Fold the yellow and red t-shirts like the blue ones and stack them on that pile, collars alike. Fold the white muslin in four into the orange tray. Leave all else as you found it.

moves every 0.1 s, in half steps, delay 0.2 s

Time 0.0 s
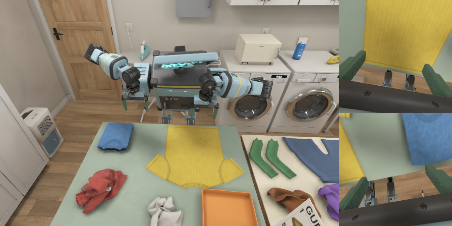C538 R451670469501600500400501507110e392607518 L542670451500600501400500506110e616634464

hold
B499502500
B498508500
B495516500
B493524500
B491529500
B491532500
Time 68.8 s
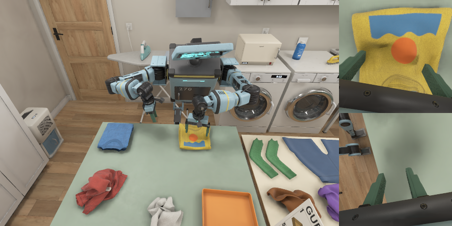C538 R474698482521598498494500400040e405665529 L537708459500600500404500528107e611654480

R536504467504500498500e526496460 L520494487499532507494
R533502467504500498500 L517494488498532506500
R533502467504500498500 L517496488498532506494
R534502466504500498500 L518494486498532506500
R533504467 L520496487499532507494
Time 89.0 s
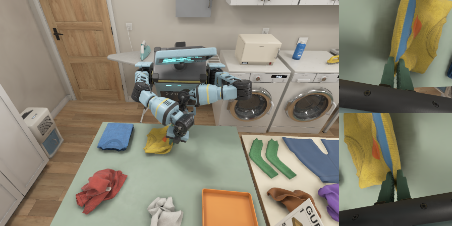C538 R499705437470592526594533494007e460644474 L502705469467592478406468506007e595639469

R538534497 L540536498e536520505
R535532497 L537532498e532514507
R521522499 L524520498
R507508501
hold
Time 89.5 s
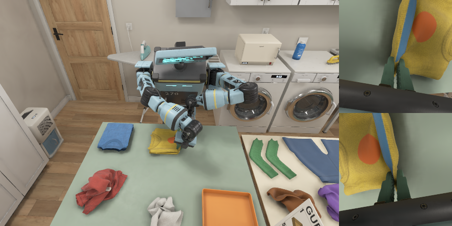C538 R510714436470592526594533494007e472653475 L512715469467592478406467506007e605645470

hold
hold
hold
R500502500501500498510 L500502500501502498508
R501504498501500496523 L500504500500502497523
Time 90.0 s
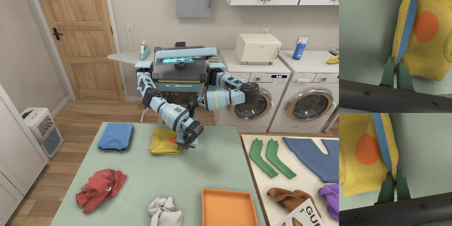C538 R511715436470592526594533494007e473654475 L513715469467592478406468506007e606645471

R501506498499500494500 L498506499499500494500
R500504500499500494538 L500504500499498494516
R503486500499500492500 L503484500499500492500
R507468498499500489500 L507466501500500490500
R506472499 L506472499499500492500
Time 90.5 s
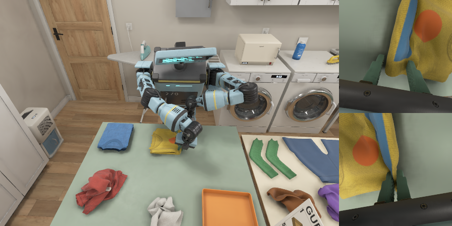C538 R511716436474593526596529493013e471654474 L513716469471593478404471506045e604645470

hold
hold
hold
hold
hold
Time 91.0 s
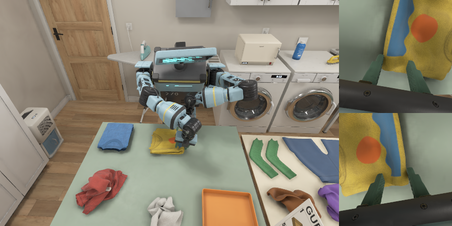C538 R512712436478594526597525493045e468651474 L514712469475594477403476507045e602641471

R491488495499512494500 L506486505501512496500
R481474488496524489500 L515474509502526491500
R474468488494530488500 L520468510500532487500
R475470490494530488500 L523470510501532486500
R473470492494532488500 L522470507501532486500e510474513
R472470494493532489500 L524472506500530487500
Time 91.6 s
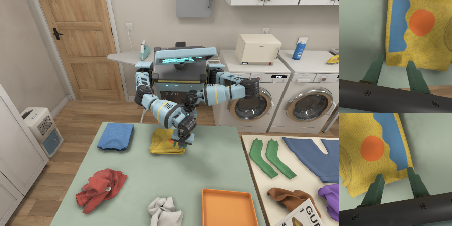C538 R509707434487596526596518479045e461648473 L517707470477596481404481521045e605638472

R474480500496532492500 L524482501497530490500
R478490506498532496500 L524490496498532496500
R478496508500532497500 L523496490500534497500
R480496510500532497500 L523498487500532497500
R477496513500532497500e457484510 L521498486497532498500
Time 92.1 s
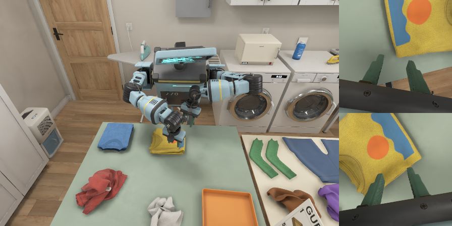C538 R502701434502597523586509451045e445644474 L523701471482597486413490549045e610634476

R479496514498532499500 L521496486497532498500
R479496514497532498500 L521496486497532498500
R481498515497532498500 L519498485498532499500
R481496518498532499500 L517498481498532499500
R483496519498532499500 L517498481497532498500
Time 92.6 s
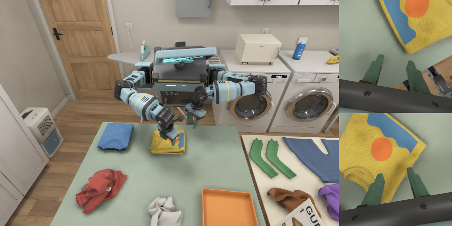C538 R496700437511598519568507427045e433641477 L529700468480597490432493573045e617638478

R484496521500532497500e460486519 L517496481497534498500
R484496521500532497500e464482520 L516496479497534498500
R486496522498532499500 L514496475497532498500
R487496523496532499500 L512498474497532498500e502502501
R489496524496532499500 L511498476498532499500
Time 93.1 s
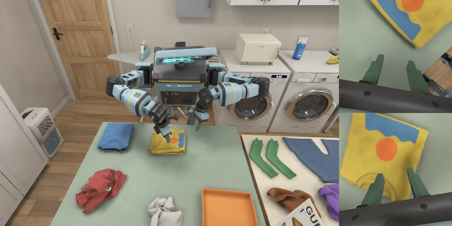C538 R491700442517598513543505410045e422637481 L534699462479598495457496590045e622641480

R490496525498532499500 L511496476498532499500
R492496527498532499500 L510496475496532499500
R494496528498532499500e478480521 L506498472496532499500
R496496528498532499500e484476521 L504498472497532500500
R496496528498532499500e487476520 L502496471497532500500
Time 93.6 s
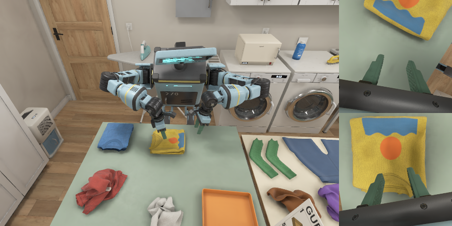C538 R488699449520598504514501401045e413633487 L537699456479598499486498599045e623643480

R502498527497532500500 L501500473496532499500
R508500526497532500500 L497504475496532499500
R512502527497532500500e498490506 L492504474497532500500
R514504528497532500500e499498502 L492502474497532500500
R515504527497532500500e506494499 L491504475496532502500
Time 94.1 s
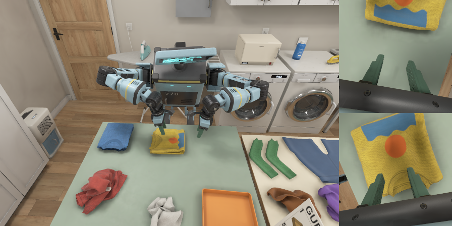C538 R488698456520598495483499401045e410627492 L537698448479598502516501599045e620646478

R516504525497532500500e508496496 L488504476496534502500
R518502522497532500500e511500493 L488504476496532502500
R518504522497532500500 L487504477496532502500
R521504522497532500500 L486504479496532502500
R523502520497534500500e529488489 L485502481496532502500e476502489
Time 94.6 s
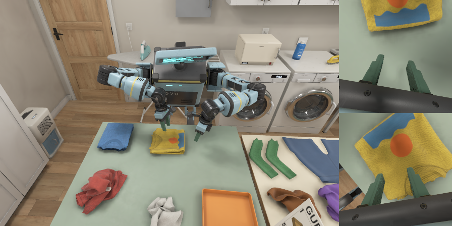C538 R492699463517598486455495411045e412626491 L534699442479598506545505589045e615648474

R523502520499534502500e529502482 L483504482499532502500e474502488
R522504517499532502500 L482504484499532502500e474506488
R523504516499532502500 L481504485498532503500e476506489
R525504517498532503500 L481502485498532503500
R526502515498532503500e545494484 L481504488498532503500
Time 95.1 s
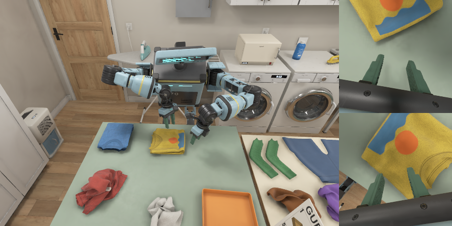C538 R498700468510597479430492429045e420624488 L530700437479597510570508571045e608650471

R527504511498532503500e540510478 L480504490498534503500
R525504507499534502500 L479504491498532503500
R527504508499532502500 L479504491498532503500
R527504508498532503500 L479504494498532503500
R528506506498532503500 L478504496500532503500
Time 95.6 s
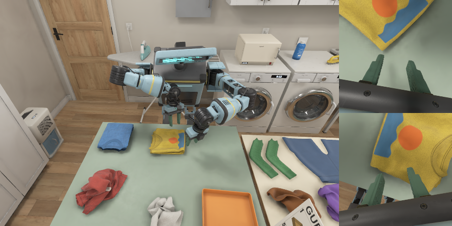C538 R504701472500597475412488453045e432623484 L525701433480597515588512547045e601652468

R527512498499532502500 L479512501500532503500
R528520494499530502500 L478520506500532503500
R527524491499530504500 L481524508500530503500
R526524490498530503500e555506494 L481524511502530504500
R524522486499532502500 L485522513502532504500
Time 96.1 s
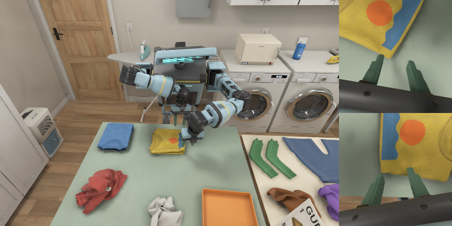C538 R512704472490596475403485481045e446622482 L519704433482596520597515518045e593655466

R521520486499530502500 L485520513500530503500e480506497
R513514493499518502500 L491514508502518501500
R504506498
L500502500500500500500
hold
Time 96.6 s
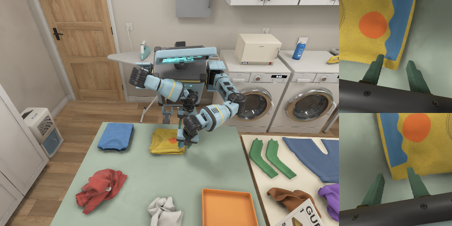C538 R518709469481596477402483507045e458625481 L515709436485596525598517493045e588658465

R500500500500498500497 L500500500499500502497
R498510499502500501500 L500510500
R498522499500500503497 L499522502500500503497
R498528496501500506500 L499530502502500504500
R498528496501500506497 L499530502501500506497
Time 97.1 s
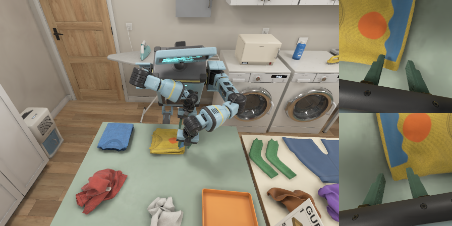C538 R517710469481595477402482507042e458625480 L515710436484596525598518493042e589659465

R497528498 L497528500
R497526498499500504500 L497526500499500504500
R498516499 L497516500
L502506501
hold
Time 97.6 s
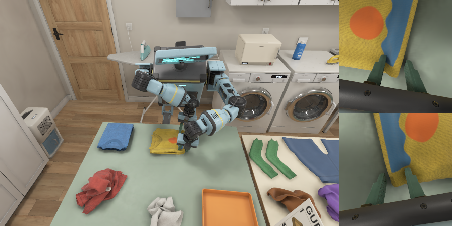C538 R517717468477595477403478507036e462630479 L514718436481595525597522493036e590664465

hold
R497502500501500506493 L497504500502500504493
R494502501501500511485 L494504501501500511485
R492502501502500514500 L492504501502500514500
R492500501502500514490 L492502501502500514490
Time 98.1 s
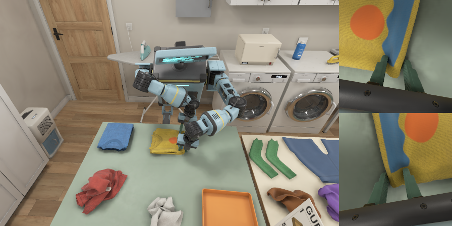C538 R516718468474594477404474507023e463630479 L514718436478594525597525493023e591664465

R492502501500500513490 L492504501502500514490
R491502498501500511500e510514497 L493504499501500511500
R496502499502500507503e497526490 Le507502501
Re485532486 L494504501500500503500
R497502498500500500492e484536485 L494504501502500501497
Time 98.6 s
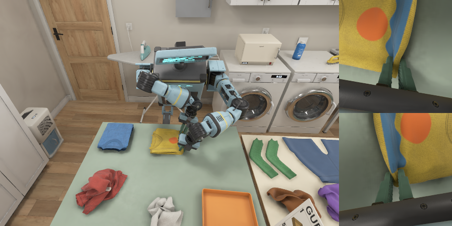C538 R515718469463590478407464506014e467631479 L513718436467591526593536494012e594668466

R496502499500500503492e491532488 L494504501502500504504
R493504499499500507500e501524493 L493504499501500508508
R496504499499500507500e504518495 L496504499499500507490
L497504500499500504497
hold
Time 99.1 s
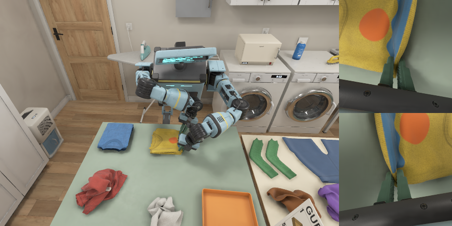C538 R514718469460589478409460506008e465639476 L512718436463589527591540494009e595669466

R497504500500500500492
hold
hold
L497504500
hold
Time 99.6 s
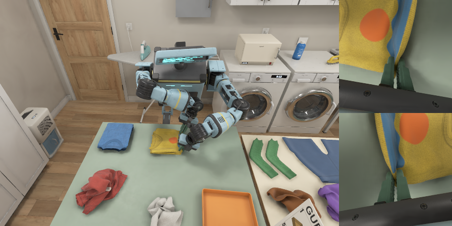C538 R514718469459588478409459506007e465640476 L511718436462588527591541494007e596669466

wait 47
R490484500501500498500 L493484499501500496500
R484464501501500496500 L487464500499500494500
R482454501501500493500 L483452499498500493500e479462494
R486452502501500493500 L484450501499500494500
R487452500499500494500 L486450502501500493500
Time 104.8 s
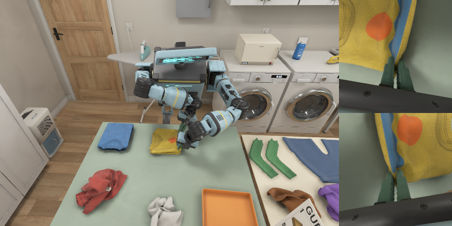C538 R511713469461589478408461506007e462638476 L510713436464589527592539494007e594667466

R487452500499500494500 L487452500501498493500
R484452501501498493500e466468512 L487450500499496492500
R484448501499496492500 L490450500499496492500
R484448501499496492500 L492448501499496492500
R486448499499494492500 L493448499499494492500
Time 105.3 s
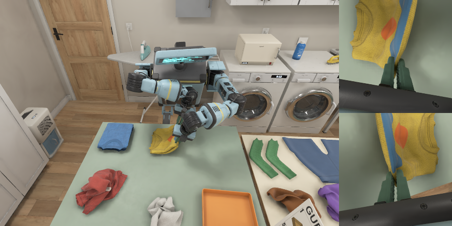C538 R508700469467592478405468505007e453630478 L506700437470592526595532495007e588658465

R486448499499494492500 L492448501499494492500e476458502
R484448501500494490500 L493448499500494490500
R484448501502494491500 L492448501500494490500
R486448499501492493500 L491450498501492493500
R486456492501486493500 L501456493501484493500
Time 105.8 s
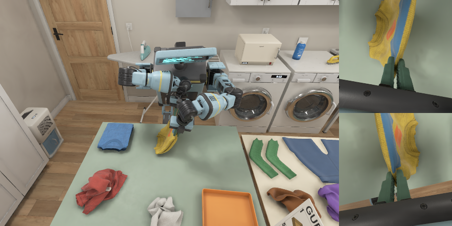C538 R504686469477594476403476500007e441624482 L504686437477594524597524500007e581648465

R482464484499478494500 L511464486499476494500
R482468478500472497500 L515466484501472496500
R483468479500472497500 L515468484501472496500
R484468478501472496500e465498513 L513468483500472497500e507474508
R483468477501472496500 L514468485500472497500
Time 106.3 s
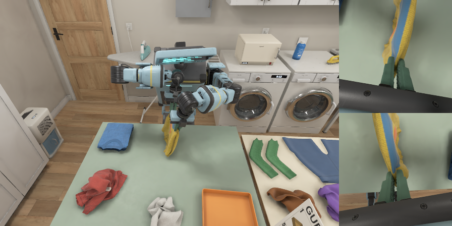C538 R499675466486595473403481482007e431622485 L505675434478595521597518518007e579642466

R483468477500472497500 L514466485502472497500
R483468477500472497500 L513468487502472497500
R484468475502472497500 L513468487501472498500
R485470473502472497500 L514470488500472497500
R486480469500470500500 L514478485501472498500
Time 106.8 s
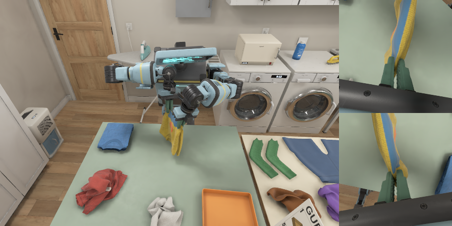C538 R495666459497596472411485458007e422623487 L509666430476596516589515542007e580636468

R486490466499470502500 L512490484500472500500
R487496465499472502500 L513498483500472500500e516490505
R488498463497472500500 L514498485500472500500
R488496463497470500500 L514496485499470502500
R488496463497470500500 L511496486499470502500
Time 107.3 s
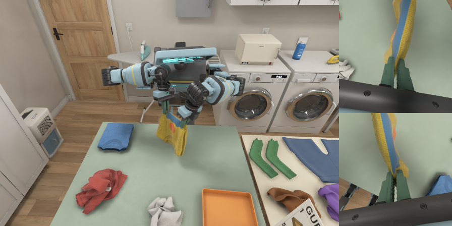C538 R492662451505596473425485436006e418627488 L513663426474596510575514564007e583633469

R490498464499472502500 L511496486500472503500
R491498463499472502500 L511496486500472503500
R492496461499470502500 L511496486499472502500
R491496460497470500500e501508496 L510496487499472502500
R492496461497472500500e504506495 L509496489499472502500
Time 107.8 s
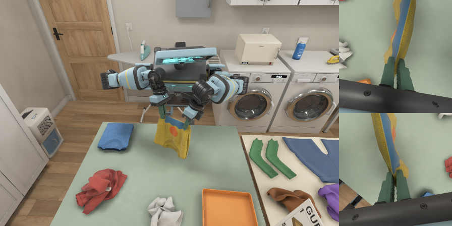C538 R489661441512596474445484418006e416631486 L516661423471596502555515582007e588632470

R492498461497472500500e506510492 L509496489500472500500
R495498461499470502500e509512492 L506496489500472500500
R493496459500470500500 L506494489499470502500
R493496459500472500500 L506496489499472502500e508488506
R496496459497472500500 L506496489499472502500e505486506
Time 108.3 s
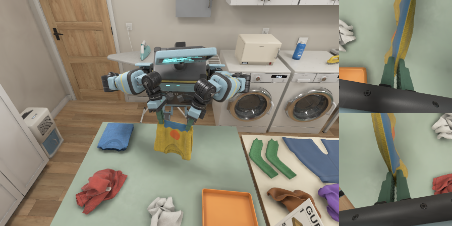C538 R487660430519595477468484407006e417634484 L518660420471595493532516593007e590630471

R497498458497470500500 L503496490499472502500e504490505
R497498462497472500500 L503496490499474502500e502492504
R498498476 L502496494500484500500
R501500493499494502500
L500500500498498499500
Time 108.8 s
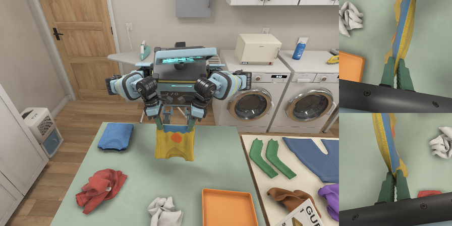C538 R487659419525595481492483402006e423636481 L519659417472595486508517598007e592627473

L500500500
hold
hold
B500499500
B499496500
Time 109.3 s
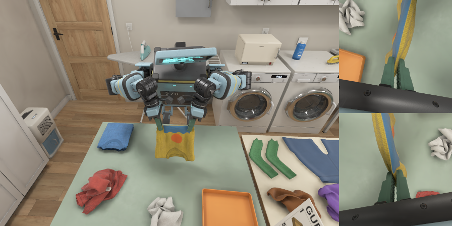C538 R487659419524595481494482402006e424636481 L519659417473595485506518598007e592627473

B499493500
B499489500
B499485500
B498482500
B498479500
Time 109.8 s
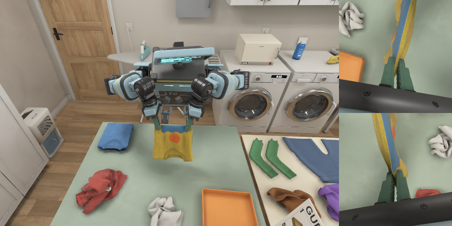C538 R483659420524595481493482402006e421636481 L516659417473595485506518598007e589627474

B498476500
B498473501
B497470501
B497468500
B497467500
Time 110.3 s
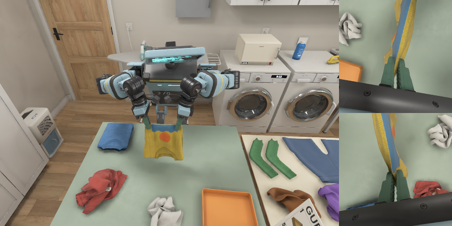C538 R471659422524595481494482402006e410636483 L503659419473595485506518598007e577627475

B496465500
B496463500
B496462500
B497461501
B497461501
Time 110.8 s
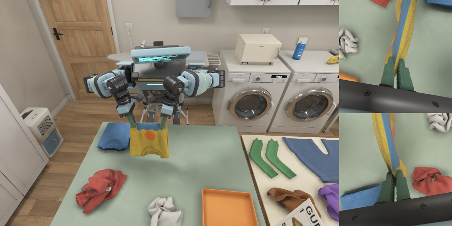C538 R452659425524595481494482402006e391636486 L484659422473595485506518598007e559627478

B496460500
B496461500
B496461500
B496462501
B497464501
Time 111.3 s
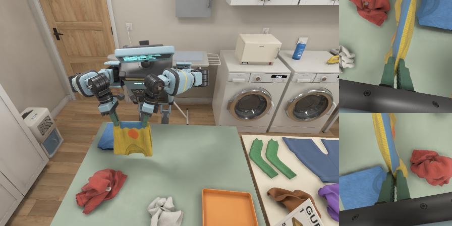C538 R431659428524595481494482402006e370636489 L463659426473595485506518598007e538627482

B497465500
B497467500
B497469500
B497471500
B497473500
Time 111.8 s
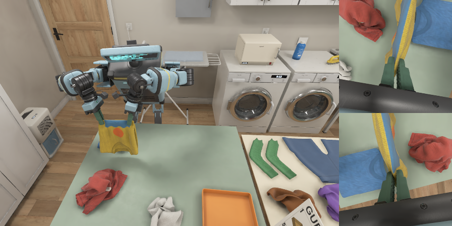C538 R413659431525595481494482402006e351636492 L445659428473595485506518598007e519627485

B498476501
B498480501
R501500498 B498483500
B499486500
B499490500
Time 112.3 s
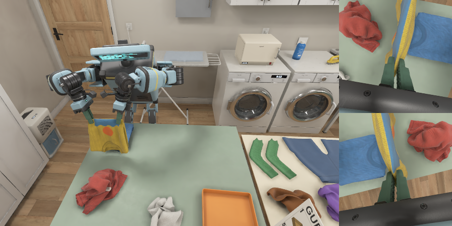C538 R400659433525595481494482402006e338636494 L432659431473595485506518598007e505627487

B499493500
hold
hold
hold
hold
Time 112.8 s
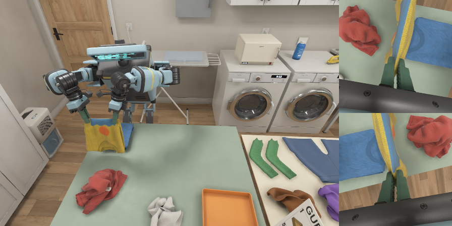C538 R396659433525595481494482402006e333636495 L428659431473595484506518598007e500627488

hold
hold
hold
hold
hold
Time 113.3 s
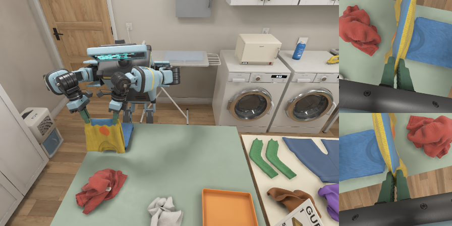C538 R396659433525595481494482402006e333636495 L428659431473595485506518598007e501627488

hold
hold
hold
hold
hold
hold
